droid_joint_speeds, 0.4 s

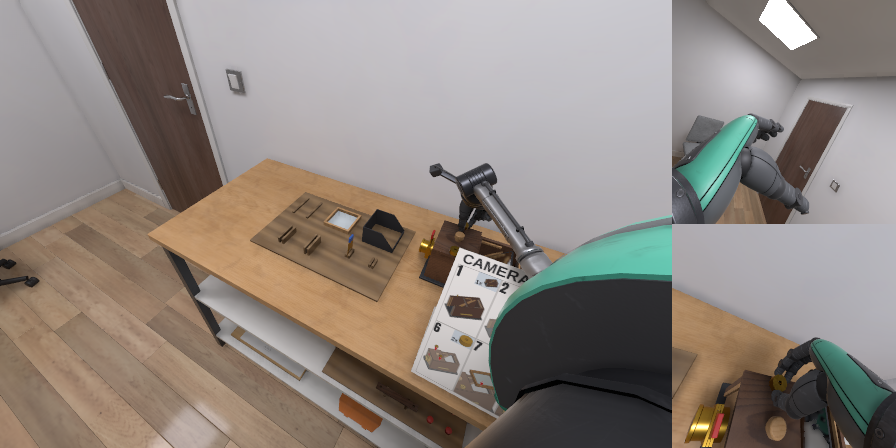R joints 9 41 15 76 6 -77 57, 412 -651 145, 0 0 -100, 23 -97 0, 17, tips 15 28 124, 24 61 125, 6 59 125, -10 41 58, -22 41 53. L joints 21 43 54 115 82 -73 47, 381 460 681, 69 -71 -15, -69 -58 -44, 96, tips 15 12 123, 21 -106 124, 4 -106 125, -13 -107 122, -28 -104 102. Torso joints 420. Base. Head -30 41. Camera 75 -41 668, 65 -37 -66, -50 -87 0

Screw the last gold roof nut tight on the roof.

[0.97, -0.26, -0.23, -0.99, -0.79, -0.71, 1.32, 0.98, 0.000, 0.002, 0.000, 0.000, 0.000, 0.000, 0.000, 0.000, 0.000, 0.000, 0.002, -0.004, -0.001, 0.002, -0.004, 0.00, 0.00, 0.00, 0.00, 0.00, 0.00, 0.00, 0.00, 0.000, 0.000, 0.000, 0.000, 0.000, 0.000, 0.000, 0.000, 0.000, 0.000, 0.000, 0.000, 0.000, 0.000, 0.000, 0.000, 0.000, 0.000, 0.000, 0.00, 0.00]
